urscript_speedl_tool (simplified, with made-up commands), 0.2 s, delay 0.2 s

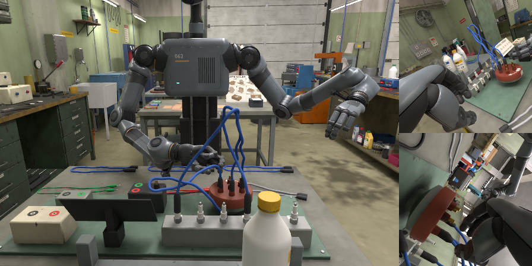R 37 333 745, 46 6 -89, 89 -4 46, 24, tips 17 26 123, 25 67 124, 6 67 124, -13 40 66. L 427 252 829, -40 90 -14, 51 35 79, 24, tips 17 -27 124, 25 -67 124, 6 -67 124, -13 -40 67. Base. Camera 473, 0 28 96, 100 1 0

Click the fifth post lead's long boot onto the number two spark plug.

right: speedl(in_tool([-0.025, 0.004, -0.047, 0.00, 0.00, 0.00]), a=5)
right: rq_move(195)
right: set_thumb([0.000, 0.000, 0.000])
right: set_index([0.000, 0.000, 0.000])
right: set_middle([0.000, 0.000, 0.000])
right: set_ring([0.000, 0.000, 0.000])
left: speedl(in_tool([0.000, 0.000, 0.000, 0.00, 0.00, 0.00]), a=5)
left: rq_move(192)
left: set_thumb([0.000, 0.000, 0.000])
left: set_index([0.000, 0.000, 0.000])
left: set_middle([0.000, 0.000, 0.000])
left: set_ring([0.000, 0.000, 0.000])
set_base([0.000, 0.000, 0.00])
